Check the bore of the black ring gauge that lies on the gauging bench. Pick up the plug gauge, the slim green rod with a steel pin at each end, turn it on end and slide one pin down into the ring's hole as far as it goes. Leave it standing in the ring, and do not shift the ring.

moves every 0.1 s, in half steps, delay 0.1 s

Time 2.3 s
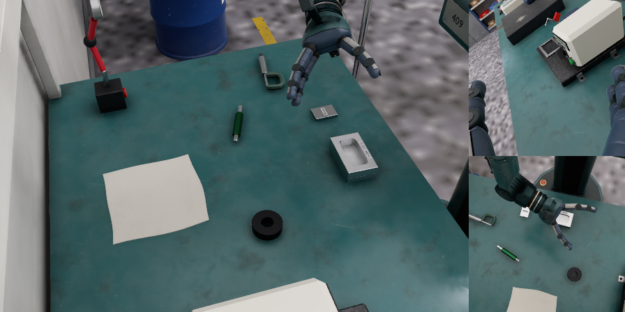C547 R530621401500523403410542511106t500437622i510562623m490562623e544551459

R502498501
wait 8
R502500501t500501500i500499500m500499500
R496504512505500503500t500509500i500491500m500491500
R488506526510498507500t500512500i500488500m500488500
R478512545518498512500t500511499i500489499m500489499
R468522564523496517500t500508499i500490499m500490499
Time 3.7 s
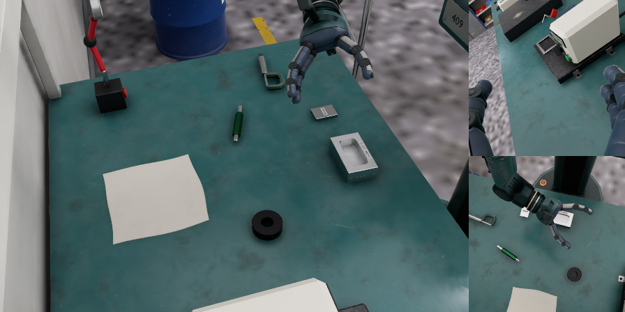C547 R528622404500527404409540511095t500445623i510554624m490554624e545551461

R460528578526494519500t500506500i500489496m500489496
R455532583528492520500t500506500i500488492m500488492
R453536584528492520500t500506498i500486487m500486487
R453540584528492520500t500507495i500489489m500489489
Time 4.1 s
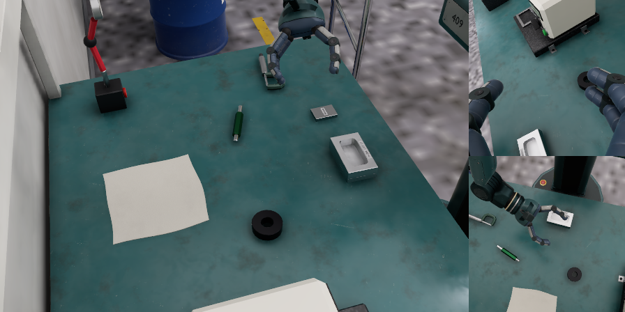C547 R520628420499544410404525513071t500454622i510539620m490539620e546551470

R454542582528490520500t500508492i500490494m500490494
R453546579528488520500t500510489i500497498m500497498
R453554575528488520500t500511490i500497499m500497499
R453560570526488519500t500508494
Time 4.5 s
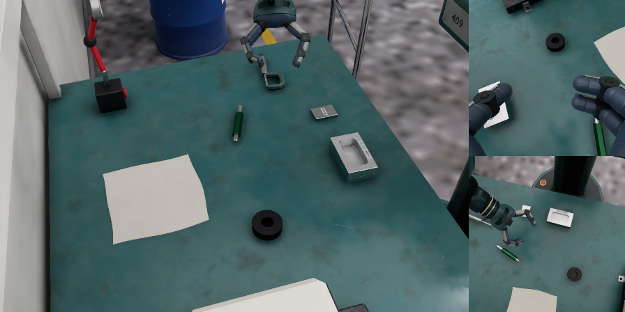C547 R509638438498561421401508509048t500465614i510527609m490527609e543556477

R455566562520486518500t500504500i500499500m500499500
R460574553514486517500t500499504i500495499m500495499
R465584540508488515500t500499501i500499500m500499500
R471590525503488515500t500503498
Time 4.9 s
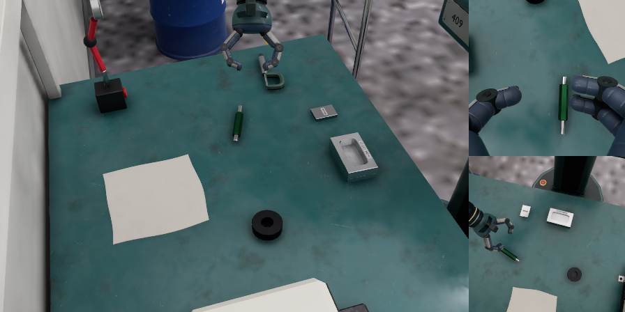C547 R499653452497571430400495499039t500471610i510525609m490525609e537569482

R478584507502490513500
R487572491501492510500
R494552486501496507500
R499532488
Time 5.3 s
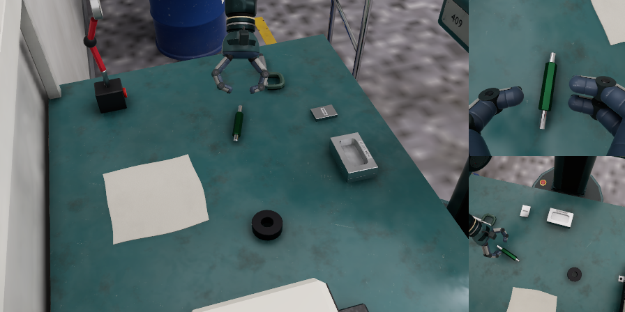C547 R493671455497572431401487491036t500474609i510524609m490524609e533587483

R501514494
R502504496502500501500
hold
R504498497
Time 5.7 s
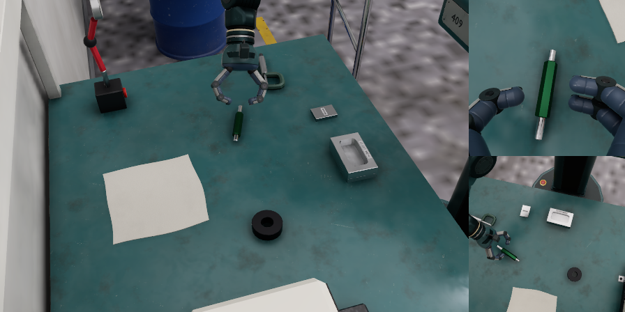C547 R493675454496572431402485490036t500474608i510524609m490524609e532591482

hold
hold
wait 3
R504496497
hold
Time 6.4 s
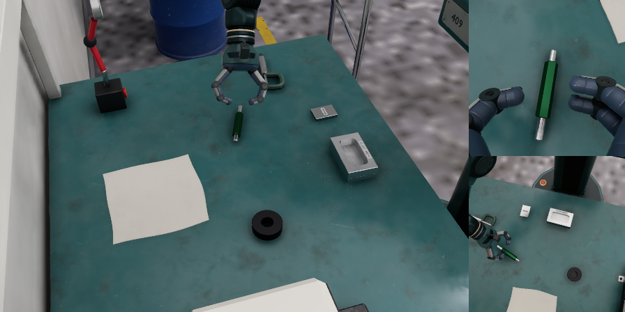C547 R493675454496572431402485490036t500474608i510524609m490524609e532591481

R503498499
hold
hold
R498510499i500499500m500499500
R496524500t500504498i500497499m500497499
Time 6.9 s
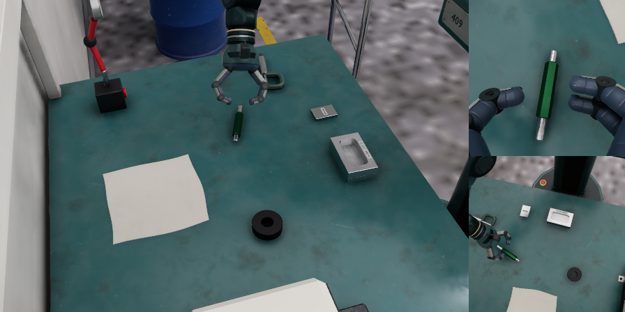C547 R493675454496572431402485490035t500474608i510524609m490524609e532591481

R498534495t500501499i500499500m500499500
R499538490t500504498i500497499m500497499
R499536488t500500501i500499500m500499500
R499532488t500503500i500497500m500497500
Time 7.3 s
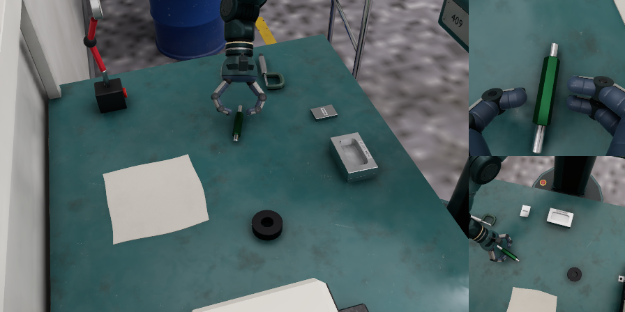C547 R492683452496572431402485490030t500477607i510522608m490522608e532599480

R501524489t500499501i500501501m500501501
R501516494
R502508496
hold
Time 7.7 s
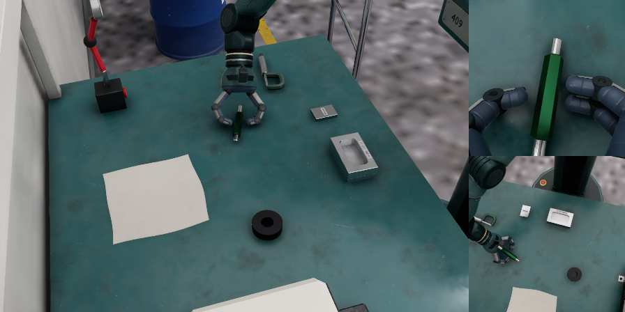C547 R492688451496572431402485490030t500477608i510522609m490522609e533605478

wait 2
Rt500505500i500495500m500495500
hold
Ri500495500m500495500
Rt500503500i500495500m500495500
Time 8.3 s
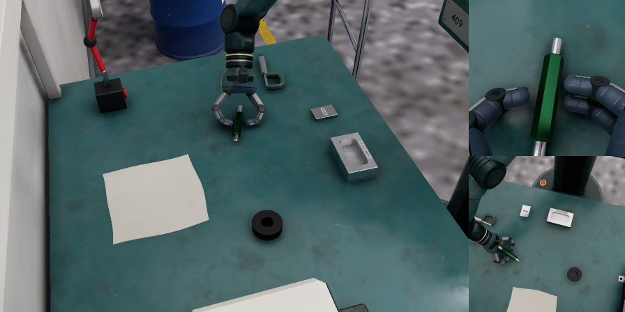C547 R492688451496572431402485490025t500480608i510519609m490519609e533605478

Ri500495500m500495500
Rt500502500i500495500m500495500
Rt500503500i500495500m500495500
Rt500504500i500495500m500495500
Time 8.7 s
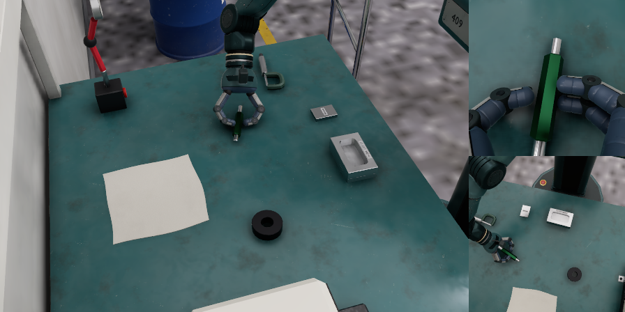C547 R492688451496572431402485490017t500483608i510514609m490514609e533605478

Rt500504500i500495500m500495500
Rt500501499i500498499m500499499
Rt500506496i500494496m500495497
Rt500511493i500491494m500492495
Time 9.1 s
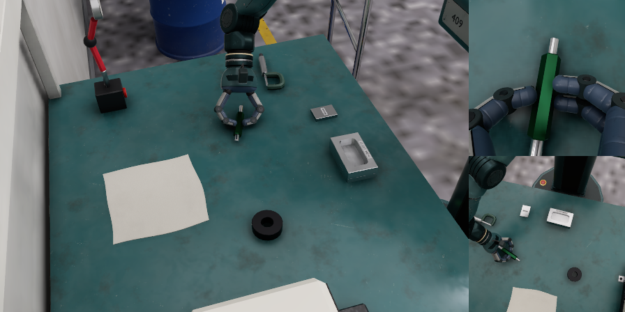C547 R492688451496572431402485490012t500485609i510511610m490512609e533605478

R503500499t500512493i500490494m500491495
Rt500513493i500488494m500490495
hold
hold
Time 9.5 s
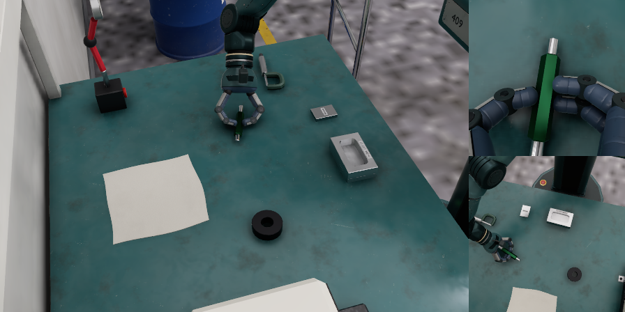C547 R492688451496572431402485490011t500486608i510511609m490511609e533605478

R503494499
R503484499
R503470495498502499500t500511493i500489494m500491496
R504460488500506496500t500509494i500491495m500493496
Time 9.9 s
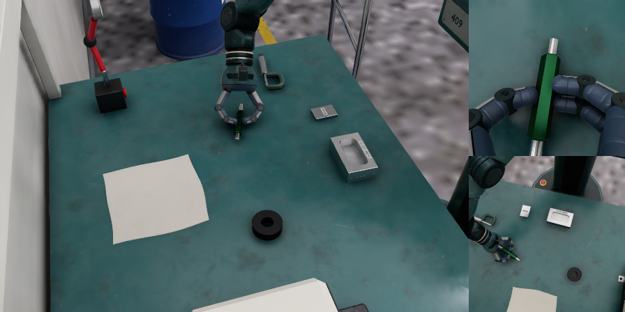C547 R492686451496572431402485490010t500486608i510511609m490510609e532603478

R504450480500518484500t500510494
R505444469497534471500t500511493i500490494m500492495
R508446456495552459500t500512492i500489494m500491495
R509450446492566448500t500513491i500488493m500490494e499434472
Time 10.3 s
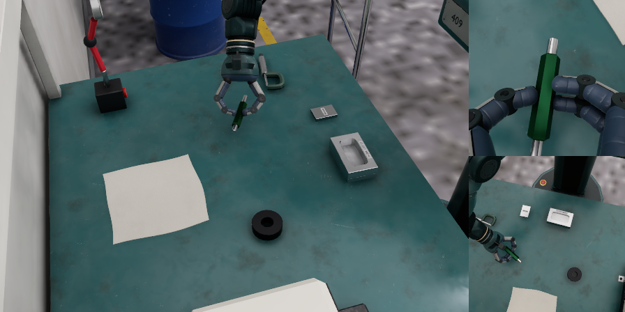C547 R492675446494572431400501510010t500486608i510511609m490510609e530590477

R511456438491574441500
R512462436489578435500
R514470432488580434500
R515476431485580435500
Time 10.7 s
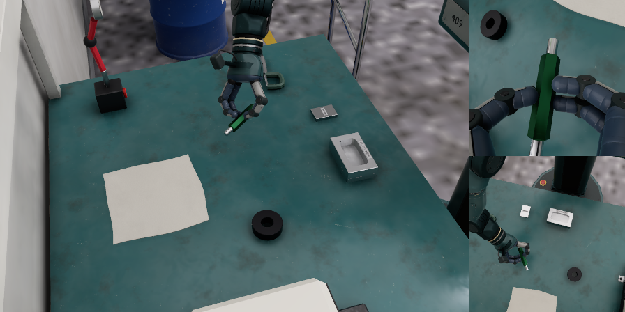C547 R494667433488572432431543558010t500486608i510511609m490510609e530577469

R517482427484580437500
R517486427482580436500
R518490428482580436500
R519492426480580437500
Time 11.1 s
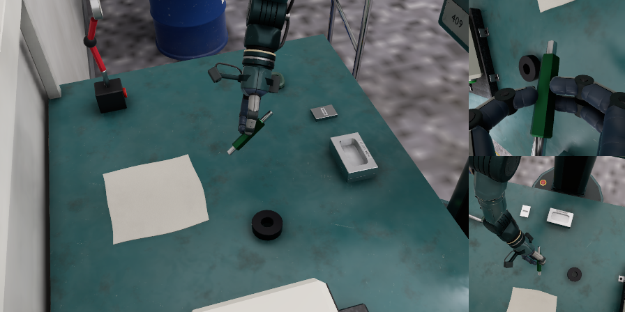C547 R497663417481571432501569573006t500487607i510505606m490512610e529569457

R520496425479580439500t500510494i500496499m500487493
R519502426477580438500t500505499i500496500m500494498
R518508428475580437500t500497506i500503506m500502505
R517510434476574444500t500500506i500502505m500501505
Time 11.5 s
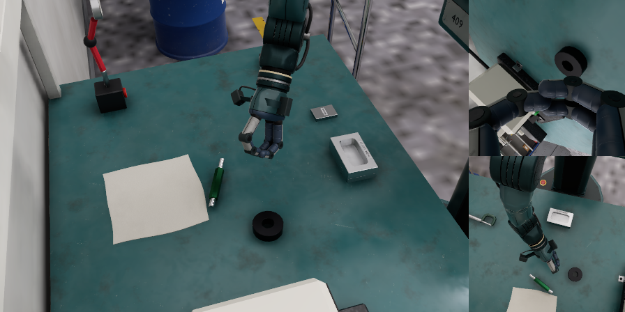C547 R501663401475571434569561540000t500496603i510501605m490502605e528567443

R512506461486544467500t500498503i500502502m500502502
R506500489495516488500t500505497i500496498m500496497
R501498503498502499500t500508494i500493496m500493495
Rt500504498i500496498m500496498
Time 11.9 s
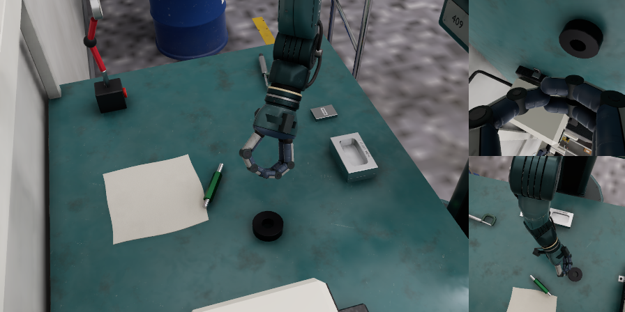C547 R503664394471571436588547512000t500496606i510502608m490502608e528567433

Rt500499501i500500501m500500501
hold
R502496501501496503500t500496501i500504501m500504501
R502494501503492506500t500488502i500512501m500512501
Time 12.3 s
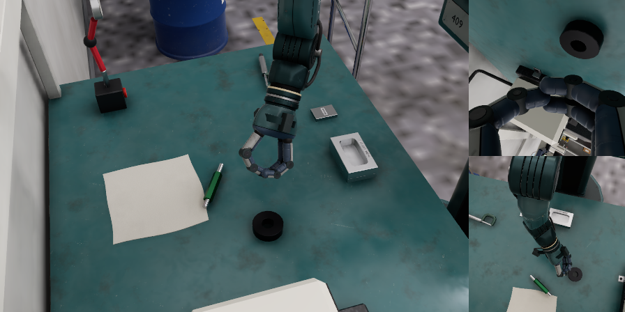C547 R502665394471571435587547513000t500495607i510502609m490502609e528567433

R500490504506484514500t500482502i500521501m500519501
R499486506509476521500t500483500i500518500m500516500
R494484511513468527500i500513500m500513500
R491484513514460533500
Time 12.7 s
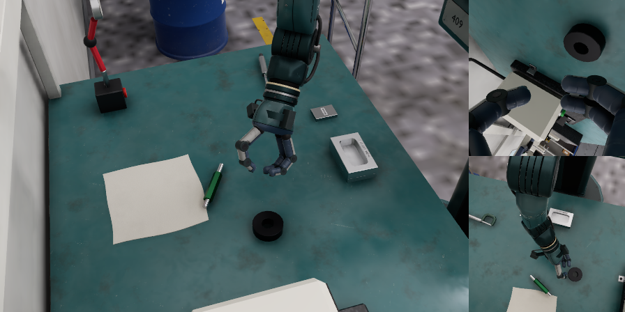C547 R502662395472571435578556528028t500478609i510520609m490519609e529566434

R486488517514456537500t500498500
R481490522515454540500
R480494524515452540500
R480498524515452540500
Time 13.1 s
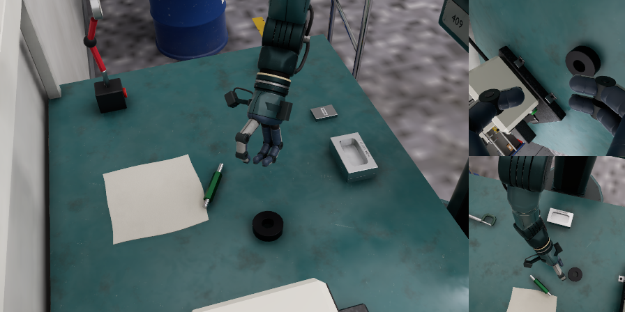C547 R498660398474571434546569556036t500474608i510524610m490525609e529564438

R481502522515452540500
R481504522515452540500
R481504522514454542500
R481506522514454542500
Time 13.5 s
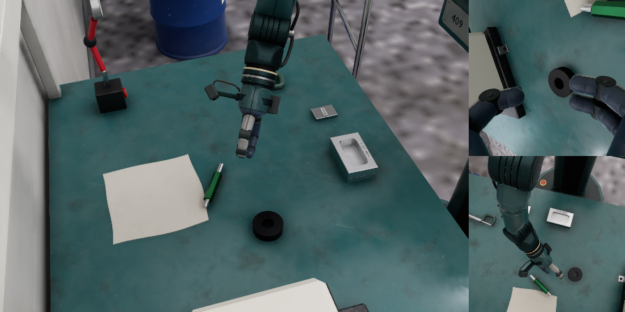C547 R494661403477571433501569573036t500474608i510524610m490525609e528567443

R482508520514452542500
R480508521514452542500
R481510519514452542500
R481512519512454541500
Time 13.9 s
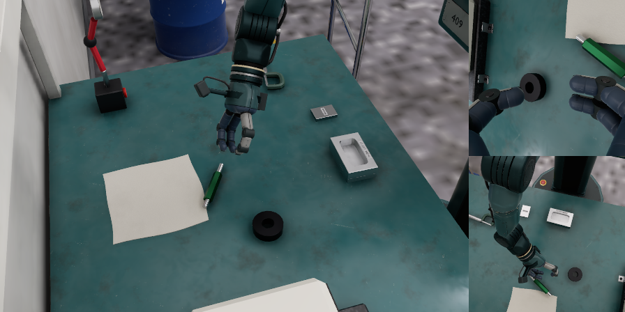C547 R489663407479571433455554571036t500474608i510524610m490525609e527570448

R484514517512454541500
R484514517511452542500
R483516514511452542500
R483520514512454541500
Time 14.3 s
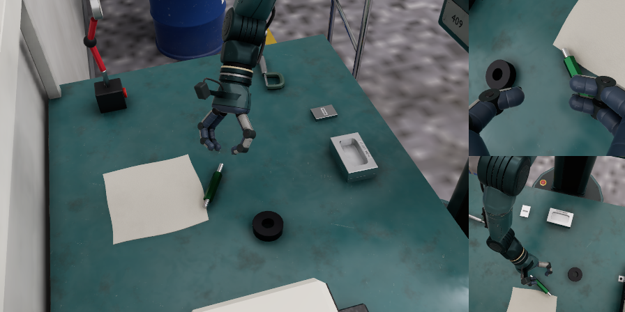C547 R485666411481571432419528552036t500474608i510524610m490525609e526576451

R485520510510456540500
R487520507510460537500
R491520504508464532500
R493520501506470526500
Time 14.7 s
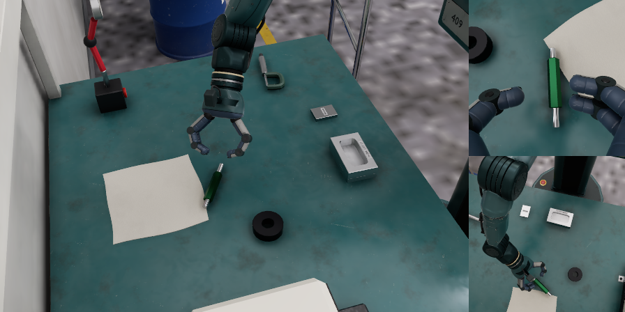C547 R482671412483571432403500523036t500474608i510524610m490525609e525583453

R496518500505476521500
R497514496503484515500
R499510497501492510500
R501504498
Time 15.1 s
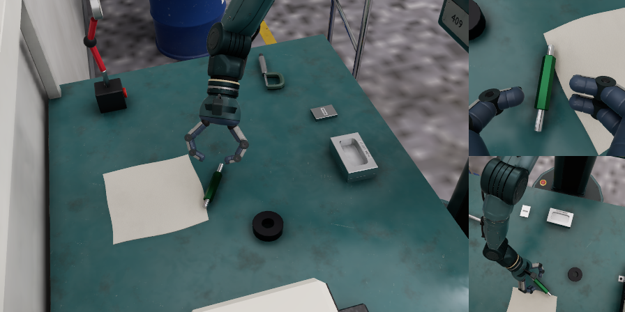C547 R481675412484571431401485507036t500474608i510524610m490525609e525589453

R503502499
R503500499500500500500
hold
hold
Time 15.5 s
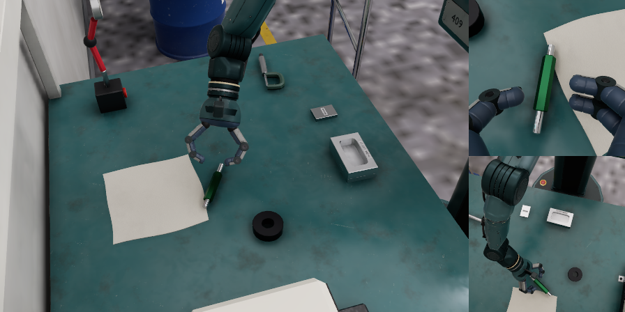C547 R481675412484571431401485507036t500474608i510524610m490525609e525590453

R500510496t500502500i500498500m500498500
R499522488
R497530485
R497534485
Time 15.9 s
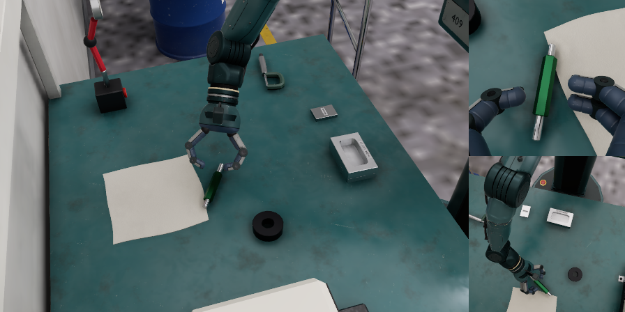C547 R480679410484571431401485507033t500476608i510523610m490523609e525592452

R498534487
R499532490
R500524491
R500516496
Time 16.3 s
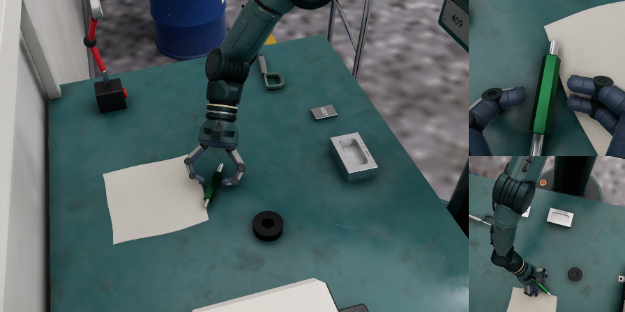C547 R479686408485571431401485507032t500476608i510523609m490523609e525601449

hold
R502500501
hold
hold
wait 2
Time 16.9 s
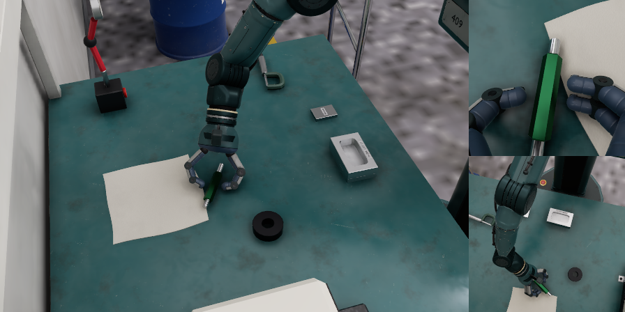C547 R479688407484571431401485507032t500476608i510523609m490523609e526604449

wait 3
Rt500504500i500495500m500495500
hold
Ri500495500m500495500
Rt500503500i500495500m500495500
Ri500495500m500495500
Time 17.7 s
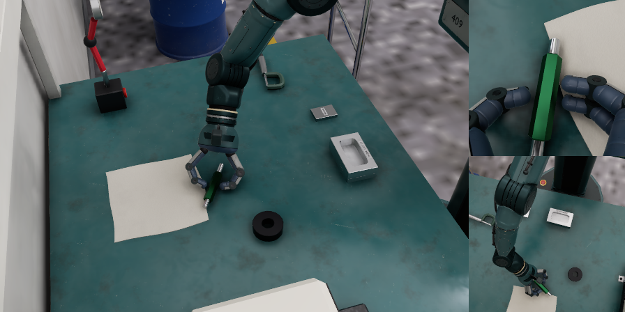C547 R479688407484571431401485507024t500480608i510518609m490518609e526604449

Rt500503500i500495500m500495500
Rt500504500i500495500m500495500
R504500502t500504500i500495500m500495500
Rt500504500i500495500m500495500
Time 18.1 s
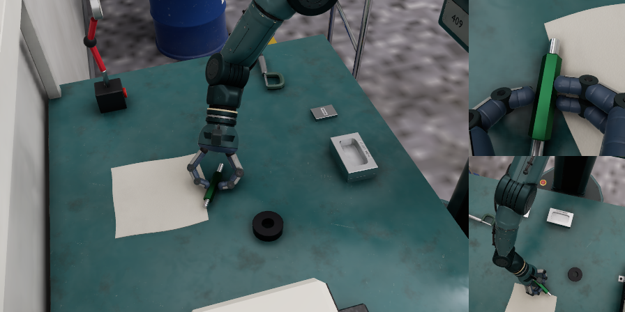C547 R479688407484571431401485507014t500484609i510512610m490513609e526603449

Rt500499500i500499500m500495500
Rt500502498i500497498m500498499
Rt500508495i500493496m500494497
Rt500513493i500489494m500491495
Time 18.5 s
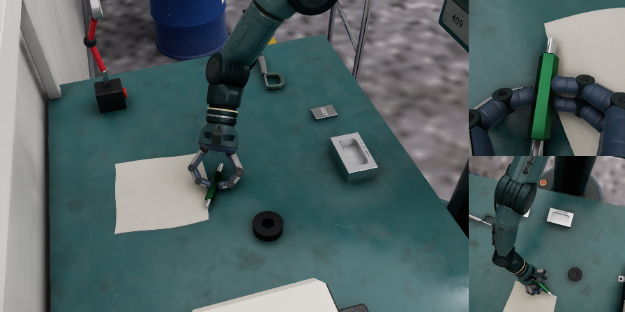C547 R479688407484571431401485507012t500484608i510510609m490510609e526603449

Rt500514491i500488493m500490494
hold
Rt500514491m500490494
hold
Ri500487493
hold
R502498501
R502494501
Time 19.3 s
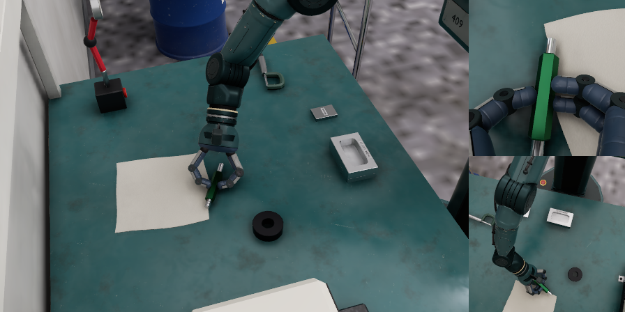C547 R479688407484571431401485507010t500485608i510510609m490509609e526604449

R503486499t500513492i500488494m500491495
R503476499499502497500t500511494i500491496m500493497
R504466497497512489500i500491496
R505460496495526479500
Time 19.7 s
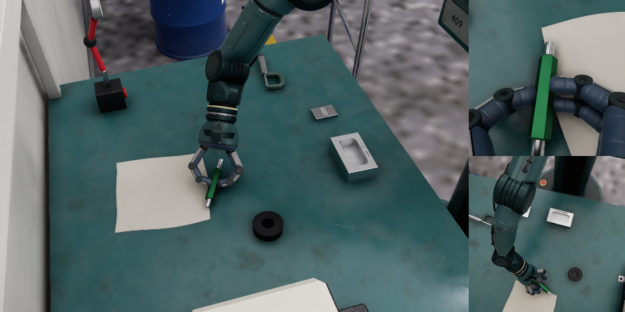C547 R479685407484571431401486507010t500485609i510509609m490509609e525600449

R507456495492540464500t500512493m500492496
R511454492488554450500t500513492i500490495m500491495
R516454488486564442500t500514491i500489494m500490494
R519456485483572439500t500515490i500488493m500489494
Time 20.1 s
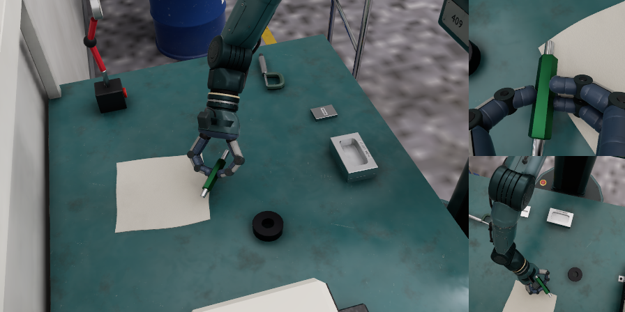C547 R480676406483571432407511536009t500485609i510509609m490509609e524589448

R523460483482574436500
R525464479480574435500
R529468475480574435500
R533474472480574437500
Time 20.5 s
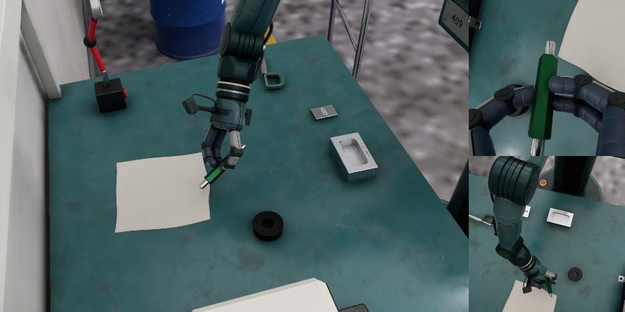C547 R485667402479571433462557573009t500485610i510509609m490509609e525574442

R537478470478576436500
R538484471478576436500
R539490469477574438500
R541496465476574439500
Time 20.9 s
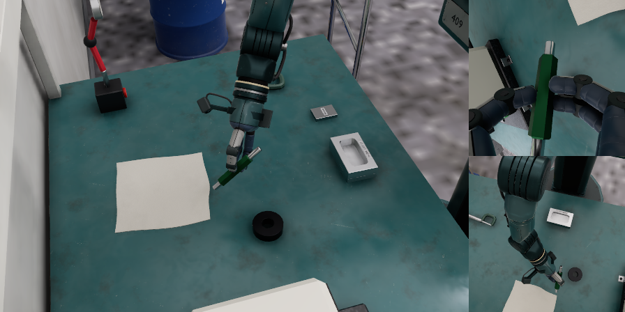C547 R492663396476572435526570567009t500485610i510508609m490509609e526569437

R541502465474574438500
R539510469474574438500
R535516473475570441500
R531522476477564446500
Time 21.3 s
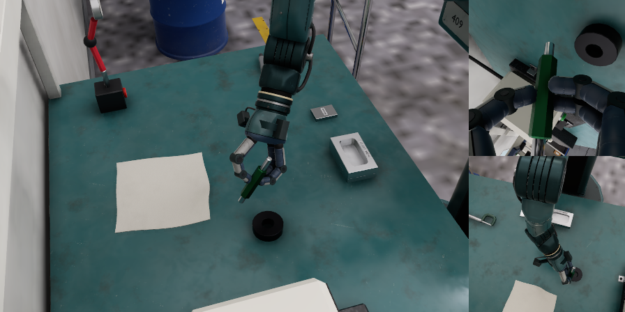C547 R500664389472572436582552523009t500485610i510508609m490509609e528567429

R523524483481556456500
R514522491485544465500
R509518496490530476500
R504512500495516488500i500490494
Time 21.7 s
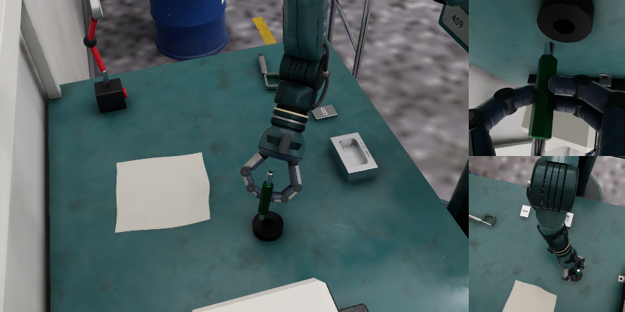C547 R504669385470572437595521479009t500485610i510508609m490509609e527571422

R504506502497506496500
hold
hold
R501498503
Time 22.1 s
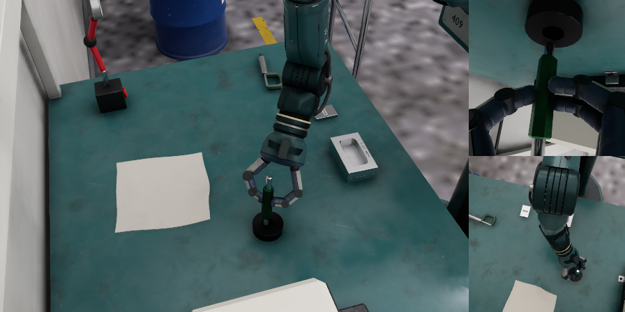C547 R505671384470572438595515472009t500485610i510508609m490509609e527573421

hold
R503498504501500498500
R505498507506500497500
R505502507509500496500
R504510502512500495500
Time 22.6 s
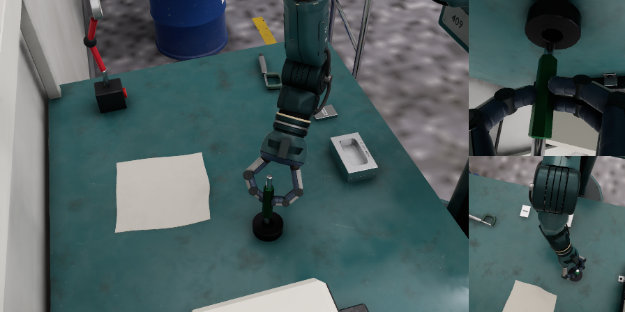C547 R505671385471575440595515472009t500485610i510508609m490509609e527572421

R501516498512500495500
R499516497510500494500
R500516500506500497500
R501514503
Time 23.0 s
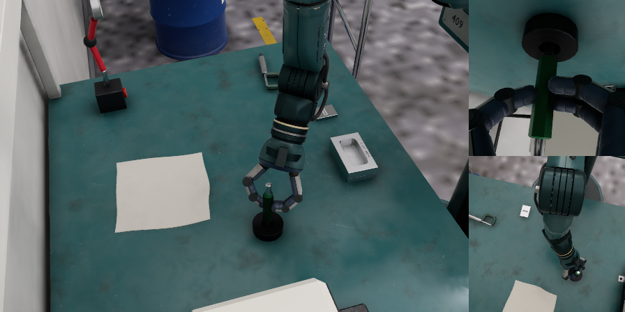C547 R505676384474580446596513474009t500485610i510508609m490509609e528573418

R501510503
R502506501500500500500
hold
hold
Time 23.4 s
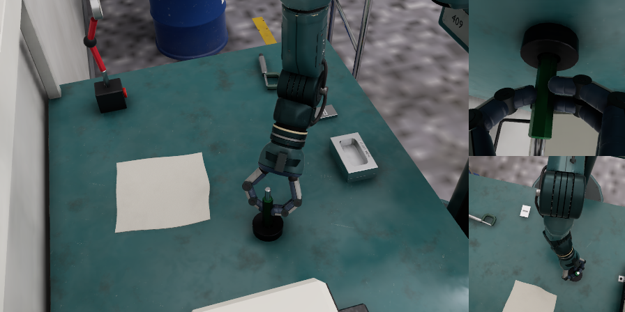C547 R505677384474580446596513473009t500485610i510508609m490509609e527575418

hold
R501500503t500508495i500495498m500494497
Rt500500501i500499500m500499500
Rt500498500i500501500m500501500
Rt500497500i500503500m500503500
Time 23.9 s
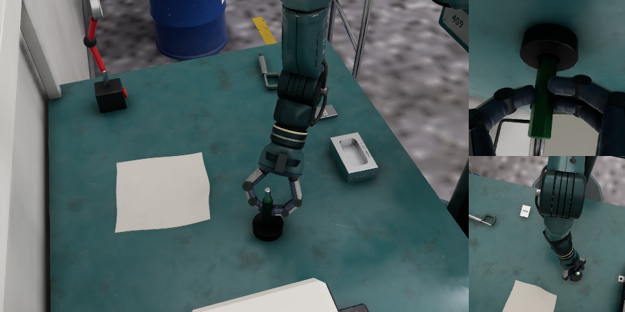C547 R505677384474580446596513474010t500484610i510508609m490509610e527575418

Rt500496499i500505500m500504500
Rt500493499i500510500m500509499
Rt500488499i500517500m500516499
Rt500484503i500523506m500522505
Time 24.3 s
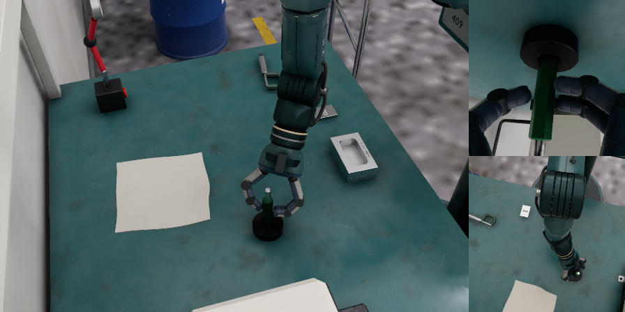C547 R505678384474580446596513473023t500478609i510515609m490516609e527575418

Rt500484508i500521510m500520510
Rt500489508
Ri500507504m500506504
hold
